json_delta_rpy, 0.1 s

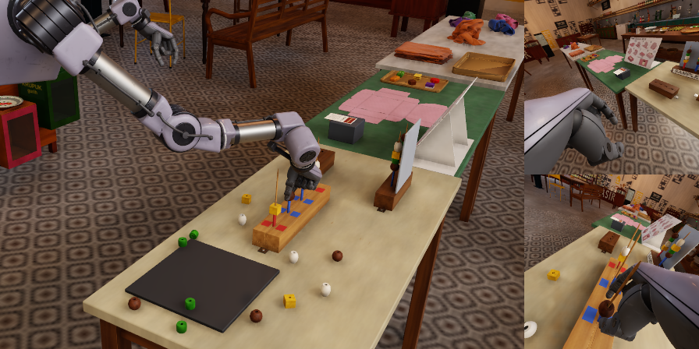R 643 -227 111, -16 20 -97, 89 46 -5, 20, tips 15 22 124, 23 70 125, 5 44 68, -11 40 61, -27 38 55. L 549 400 333, 4 -37 -93, -97 -23 6, 18, tips 15 -24 124, 22 -69 126, 5 -44 74, -11 -40 66, -27 -38 59. Base. Camera -239 -1398 857, 50 75 -43, 85 -53 6

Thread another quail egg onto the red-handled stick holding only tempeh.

{"right": {"position": {"x": -0.6, "y": -0.3, "z": 17.7}, "rotation": {"roll": 0.0, "pitch": -0.2, "yaw": -0.3}, "grip": 0.26, "middle": {"middle_x": 0.0, "middle_y": -0.5, "middle_z": 1.7}}, "left": {"grip": 0.19}}
